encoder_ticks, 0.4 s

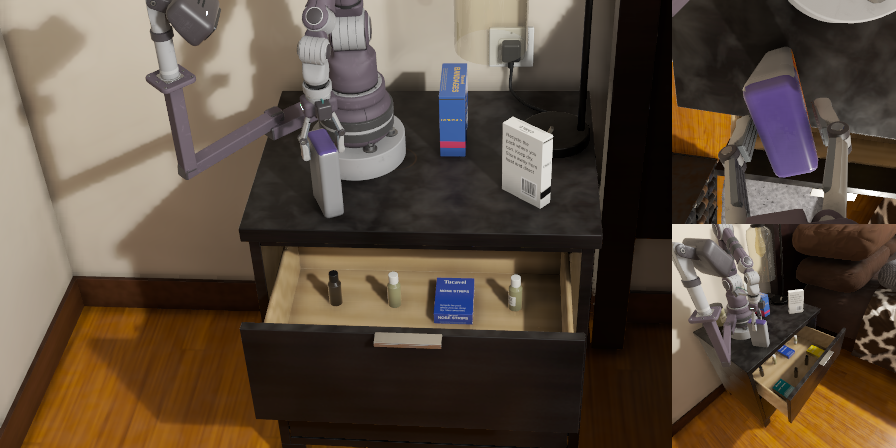R joints 40 4 -14 137 2 43 -35, 87 -136 371, -6 3 -100, 35 94 0, 45. Camera 1364 -988 1397, -66 44 -61, 61 79 -8
2507,2089,1884,3606,2066,2537,1646,45

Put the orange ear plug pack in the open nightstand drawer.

2507,2089,1884,3606,2066,2536,1647,31
